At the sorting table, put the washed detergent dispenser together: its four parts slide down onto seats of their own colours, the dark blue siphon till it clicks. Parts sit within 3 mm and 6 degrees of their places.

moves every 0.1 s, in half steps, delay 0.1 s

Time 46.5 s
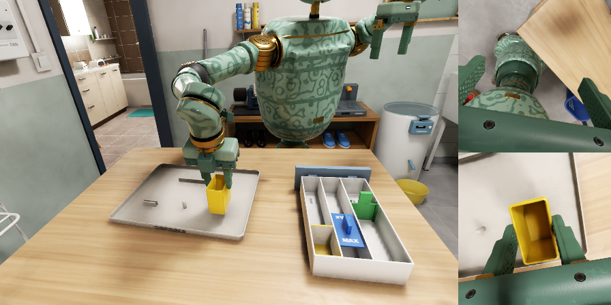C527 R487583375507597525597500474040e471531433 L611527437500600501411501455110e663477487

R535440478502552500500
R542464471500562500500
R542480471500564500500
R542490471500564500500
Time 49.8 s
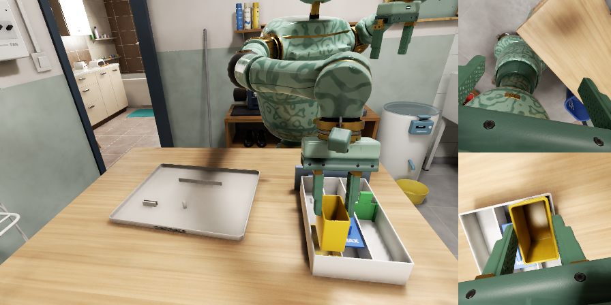C527 R538576334495597476401499517040e508525412 L611527437500600501411501455110e663477487

R495504505
R495506507500500498500
R495508507
R497510505
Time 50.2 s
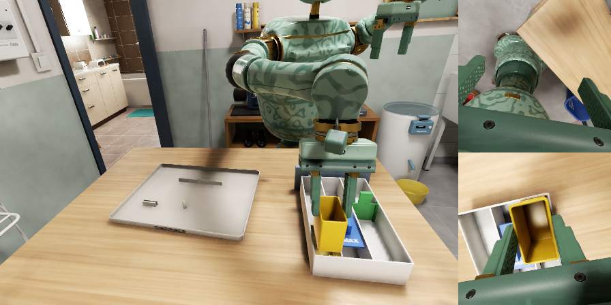C527 R537577335495597476401499517040e506525413 L611527437500600501411501455110e663477487

R496510503
R498508502
R500508502
R500510502
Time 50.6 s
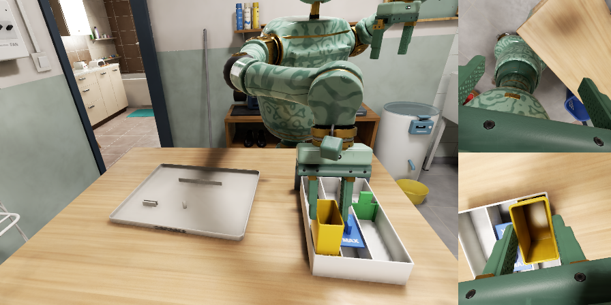C527 R536580335496597476401500517040e505526413 L611527437500600501411501455110e663477487

R500510502
R500510502
R500510502
R500510502
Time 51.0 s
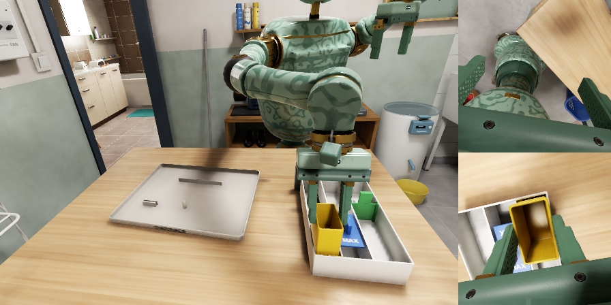C527 R536582335495597475401500517040e505528413 L611527437500600501411501455110e663477487

R500510502
R500510502
R500508502
R500508502
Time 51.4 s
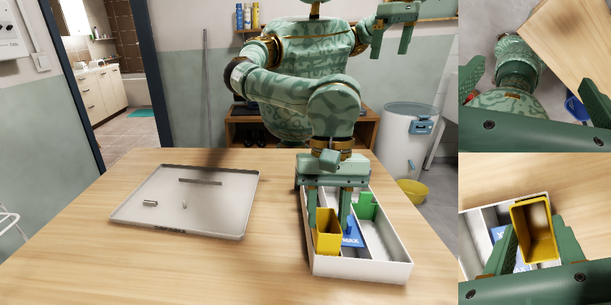C527 R536585335496597475401500517040e505529413 L611527437500600501411501455110e663477487

R500510502
R500510502
R500510502
R500510502
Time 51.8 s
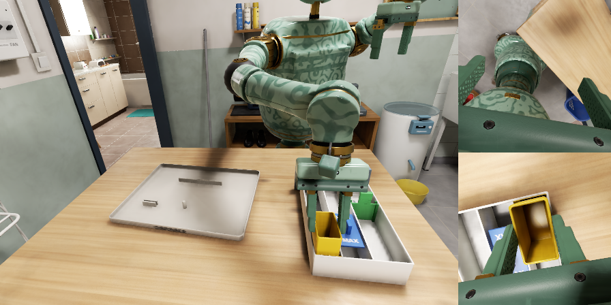C527 R537587335495597475401500517040e506530413 L611527437500600501411501455110e663477487

R498510502
R498510502
R500510502
R500510502
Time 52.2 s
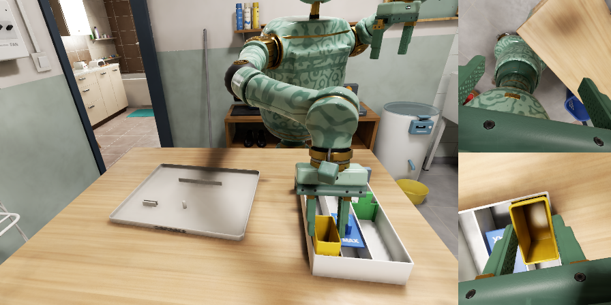C527 R536590335496597475401500517040e506531413 L611527437500600501411501455110e663477487

R500510502
R500508502
R500508502
hold
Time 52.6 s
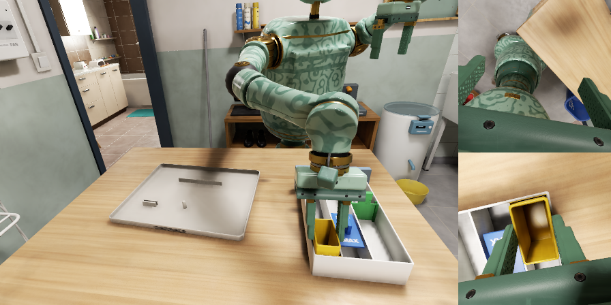C527 R536591335495597475401500517040e506532413 L611527437500600501411501455110e663477487

R500500500
hold
hold
hold
R500500502
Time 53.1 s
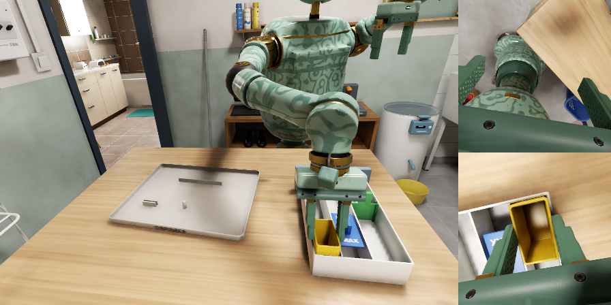C527 R536591335495597475401500517040e506532413 L611527437500600501411501455110e663477487

hold
R500500502500500500513
hold
hold
hold
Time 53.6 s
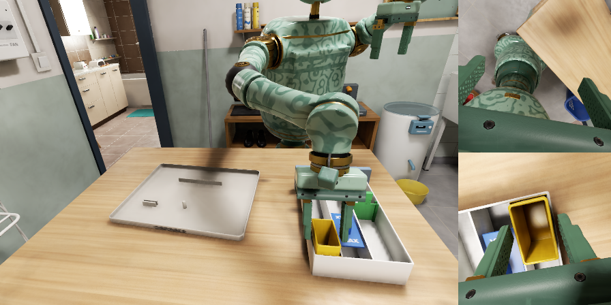C527 R537592335495597475401499517053e506532413 L611527437500600501411501455110e663477487

R498490502
R498474502
R500452502
R500428502
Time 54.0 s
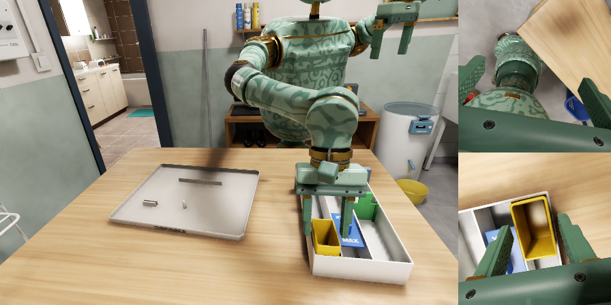C527 R536588336495597475401500517053e505531413 L611527437500600501411501455110e663477487

R500414510500500500507
R502412524
R503422534500500500513
R504438538
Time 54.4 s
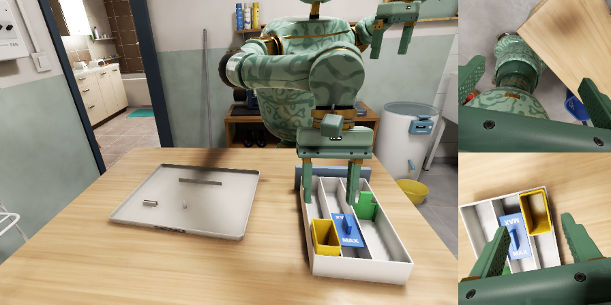C527 R537570339496597475401500517068e502524414 L611527437500600501411501455110e663477487

R504456536
R504472528
R502484516
R501494508
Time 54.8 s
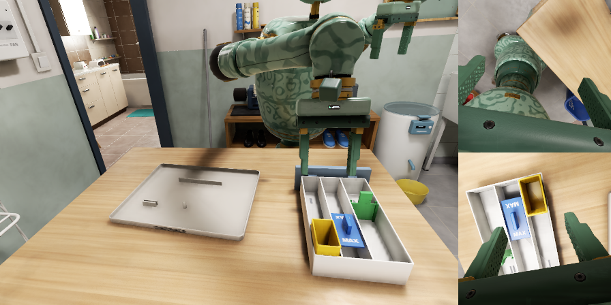C527 R538562345496597475401500517068e497520416 L611527437500600501411501455110e663477487

R501498504502500500503
hold
hold
hold
